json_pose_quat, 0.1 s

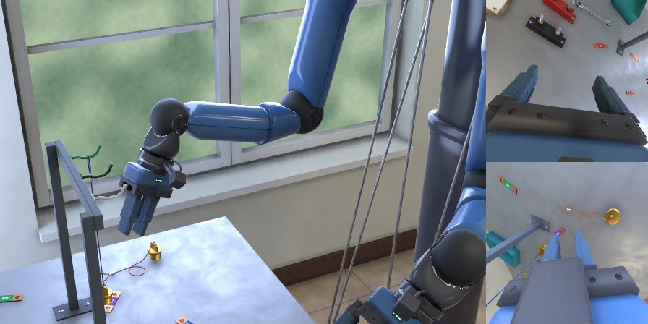R 584 -198 103, 45 6 -89, -87 -19 -46, 28. L 513 350 127, 70 -15 -70, 8 -96 28, 94. Base. Camera 1042 890 849, -49 -74 -46, -83 55 -1
{"right": {"position": [0.584, -0.198, 0.103], "rotation": [0.173, -0.754, 0.613, -0.161], "gripper": 0.028}, "left": {"position": [0.513, 0.350, 0.127], "rotation": [0.118, 0.916, 0.093, 0.371], "gripper": 0.094}, "base": [0.000, 0.000, 0.000]}

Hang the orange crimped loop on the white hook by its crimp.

{"right": {"position": [0.597, -0.202, 0.100], "rotation": [0.123, -0.835, 0.516, -0.146]}}
